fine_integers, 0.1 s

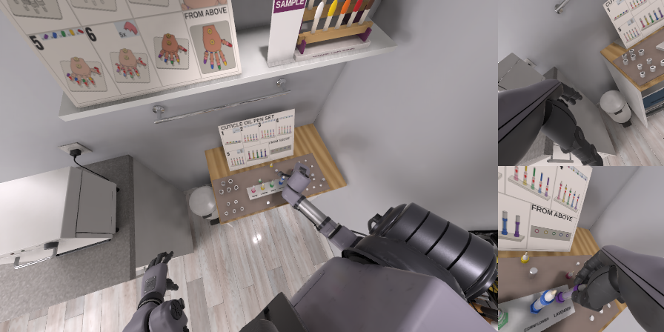R 298 -419 121, 1 1 -100, 38 -93 -1, 10, tips 14 33 124, 21 56 125, 5 59 125, -12 43 55, -28 40 51. L 300 260 230, 0 0 -100, -97 26 0, 96, tips 15 12 123, 26 -105 124, 5 -106 125, -16 -106 122, -40 -102 103. Base. Camera 206 -37 960, 31 -25 -92, -63 -78 0
29789,-41923,12138,-30735,-6014,-134,973,1443,3278,12435,2124,5618,12498,500,5884,12518,-1184,4346,5519,-2764,3967,5108,29984,26002,22951,19156,-24899,-8,9600,1502,1201,12308,2592,-10544,12443,500,-10620,12530,-1612,-10635,12168,-3973,-10203,10318,0,0,0

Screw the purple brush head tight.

29863,-42003,12138,-31306,2425,-67,0,1643,4778,11935,2124,5018,12298,500,5017,12137,-1165,4355,5520,-2764,4067,5108,30022,25977,22957,19146,-24891,10,9600,1500,1194,12310,2592,-10540,12445,500,-10616,12531,-1612,-10633,12168,-3972,-10201,10319,-4,-5,-1
